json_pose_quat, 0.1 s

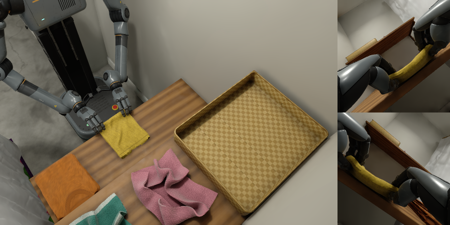R 529 -122 810, 79 5 -61, 61 4 79, 4, tips 18 38 122, 24 58 125, 6 59 125, -13 53 121. L 529 18 804, 76 -16 -63, -61 14 -78, 4, tips 18 -38 122, 25 -58 125, 6 -59 125, -13 -53 121. Base. Camera 1175 -258 2010, -37 33 -87, 64 77 2
{"right": {"position": [0.529, -0.122, 0.810], "rotation": [0.302, 0.615, 0.654, 0.321], "gripper": 0.004, "thumb": [0.018, 0.038, 0.122], "index": [0.024, 0.058, 0.125], "middle": [0.006, 0.059, 0.125], "ring": [-0.013, 0.053, 0.121]}, "left": {"position": [0.529, 0.018, 0.804], "rotation": [0.271, -0.565, 0.704, -0.334], "gripper": 0.004, "thumb": [0.018, -0.038, 0.122], "index": [0.025, -0.058, 0.125], "middle": [0.006, -0.059, 0.125], "ring": [-0.013, -0.053, 0.121]}, "base": [0.000, 0.000, 0.000]}

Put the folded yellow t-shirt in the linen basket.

{"right": {"position": [0.531, -0.122, 0.818], "rotation": [0.296, 0.615, 0.658, 0.318], "gripper": 0.000, "thumb": [0.020, 0.056, 0.115], "index": [0.024, 0.044, 0.120], "middle": [0.006, 0.052, 0.121]}, "left": {"position": [0.531, 0.019, 0.813], "rotation": [0.267, -0.567, 0.706, -0.330], "gripper": 0.000, "thumb": [0.020, -0.056, 0.115], "index": [0.024, -0.045, 0.119], "middle": [0.006, -0.053, 0.122]}}
